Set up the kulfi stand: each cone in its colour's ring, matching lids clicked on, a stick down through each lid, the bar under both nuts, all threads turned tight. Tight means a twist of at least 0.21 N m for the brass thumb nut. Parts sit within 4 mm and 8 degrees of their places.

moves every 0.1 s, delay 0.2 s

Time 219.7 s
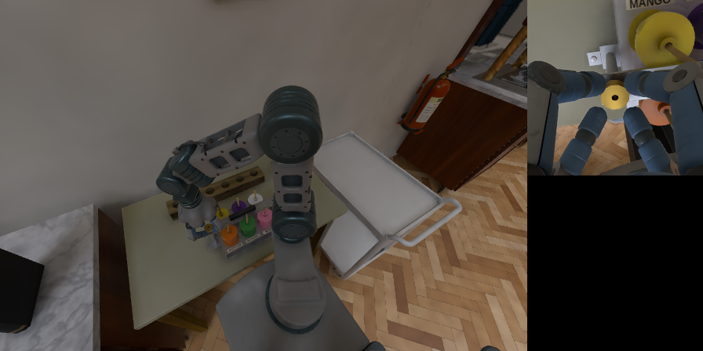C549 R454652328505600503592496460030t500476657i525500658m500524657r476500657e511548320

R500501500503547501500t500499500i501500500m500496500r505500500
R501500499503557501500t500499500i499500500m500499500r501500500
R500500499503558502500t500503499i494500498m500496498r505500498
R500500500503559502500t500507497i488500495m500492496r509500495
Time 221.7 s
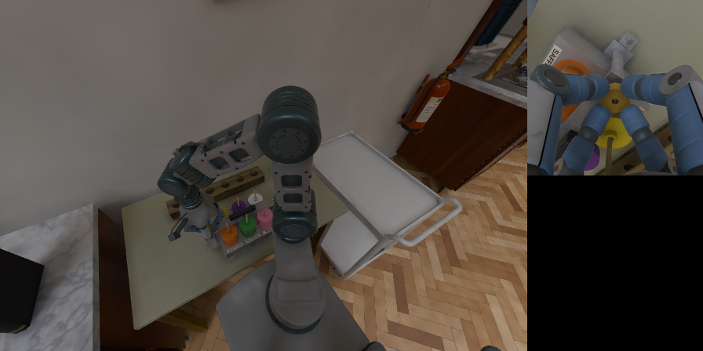C549 R454653328505600503481498598022t500480657i520500657m500521657r480500657e510548320

R500500499504559502500
R500499499503559502500
R500500499503559502500
R500500499503559502500
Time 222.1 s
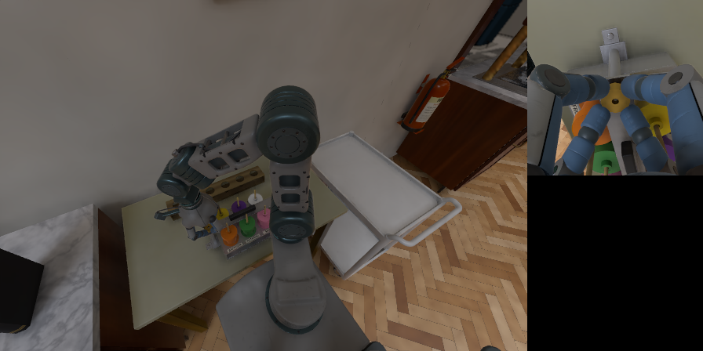C549 R455653328505600503564494577022t500480657i521500657m500521657r480500657e511548319

R500499499503555501500i491499496r509499496
R500500499502534501500
R500500499501512500500
R500499499500502500500
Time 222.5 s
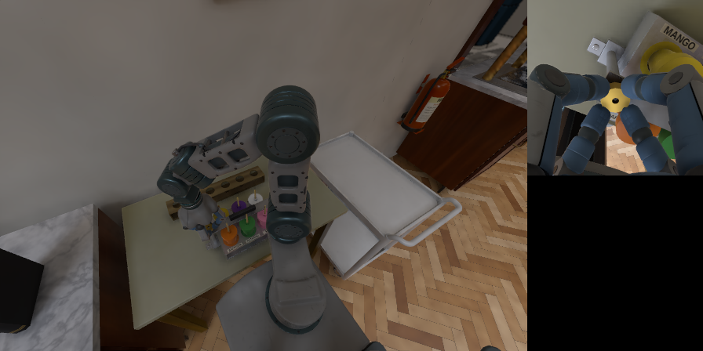C549 R455653328505600503599494514022t500480657i521500657m500521657r480500657e510547319

hold
Rt500503498i493499497m500494497r507499497
R500497499t500501499i498500499m500498499r502500499
R500495499500495500500t500499500i501500500m500501500r499500500
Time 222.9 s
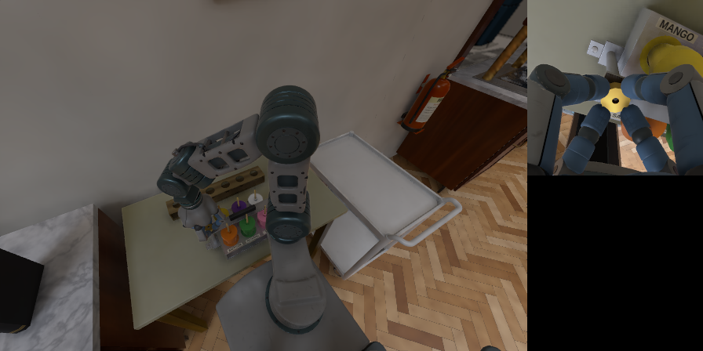C549 R454653328505600503599494512022t500480657i521500657m500521657r480500657e510547319

R500495500499475499500t500498500i503500500m500503500r497500500
R500498500498453498500
R500500500497443498500t500498500r496500500
R500500500496442499500t500498500m500502500
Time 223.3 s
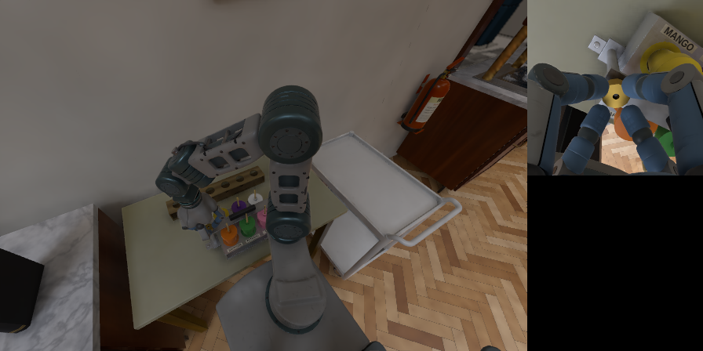C549 R455652328506600503588493547026t500478656i523500657m500522657r478500657e511547319

R500500501496441499500t500498501i501500500m500502501r498500501
R500500501497441498500
R500500500497441498500
R500500500497441498500
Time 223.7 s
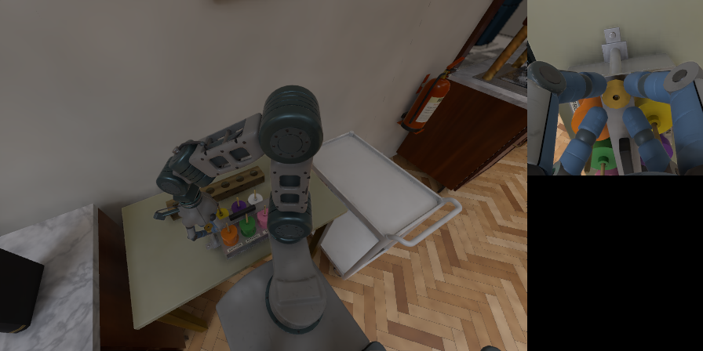C549 R455652328505600503520496598030t500475657i525500657m500525657r475500657e511547319

R500500500497441498500
R500500500497441498500
R500500500497441498500
R500500500497441498500
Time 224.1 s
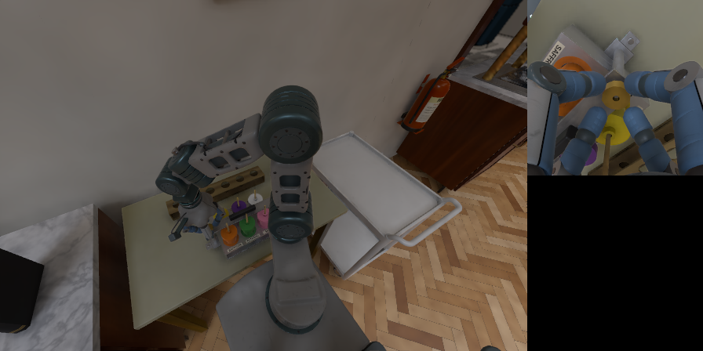C549 R455652328505600503437501578031t500475657i525500657m500525658r475500658e511547319

R500500500496441498500
R500500500496441498500
R500500500497442498500
R500500500497442499500
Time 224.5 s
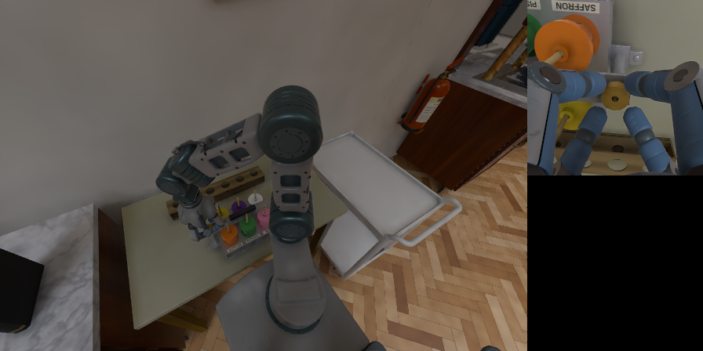C549 R455652328505600503400505501031t500475657i525500657m500525658r475500658e511548319

R500500500497441498500
R500500500497441498500
R500500499497441498500
R500500500497441499500
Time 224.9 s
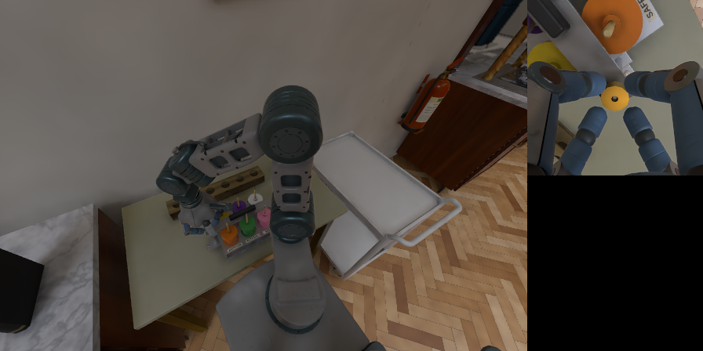C549 R455652328506600503436506423031t500475657i525500657m500525658r475500658e511548319

R500500500497441499500
R500500500497441498500
R500500500497441498500
R500500500497441498500
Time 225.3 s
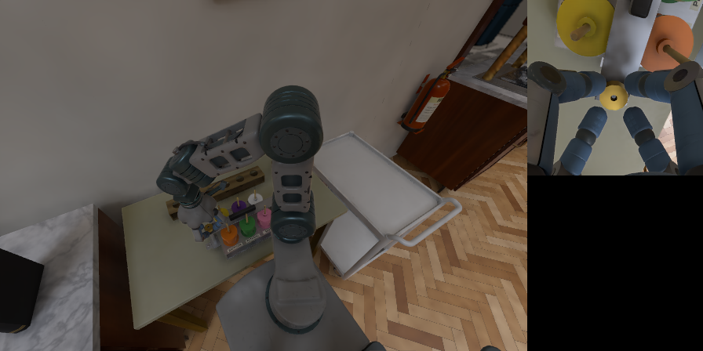C549 R455652328505600503519502402031t500475657i525500657m500525658r475500658e511548319

R500499500497441499500
R500499500497445499500
R500500500498466499500
R500500500500488499500
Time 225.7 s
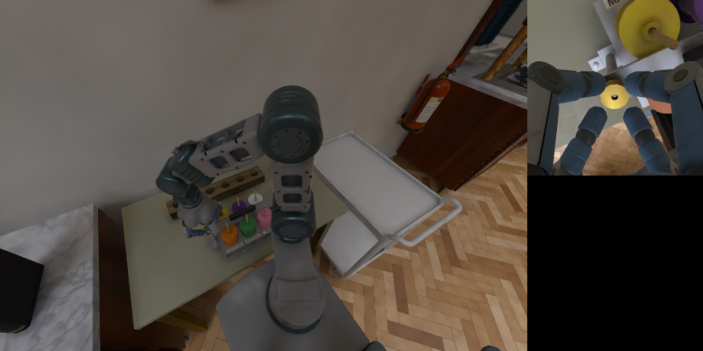C549 R455652328505600503587497450031t500475657i525500657m500525658r475500658e512548319

R500500500500498500500
hold
hold
R500503500t500505500i495500500m500495500r506500500
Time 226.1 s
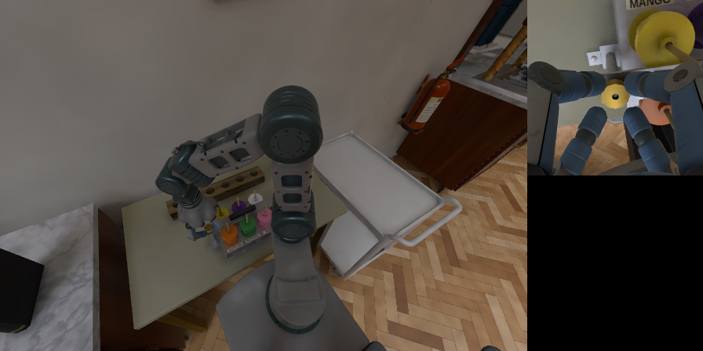C549 R455652328505600503592496460031t500475657i525500657m500525658r475500658e511548319

R500505500500504500500
R500504500501525501500t500505500m500495500r506500500
R500502500503547501500t500499500i499500500m500495500r506500500
R501501500503557501500t500502499i497500499m500497499r504500498
